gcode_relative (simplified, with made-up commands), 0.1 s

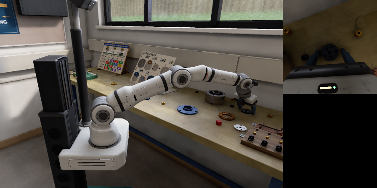R 880 203 877, 42 24 -88, 50 -87 0, 74. Base. Camera 243 -782 1357, 0 93 -36, 100 0 1

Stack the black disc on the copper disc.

G91 G1 X0.2 Y0.2 Z-0.5 A0.0 B0.0 C0.0 S47.8
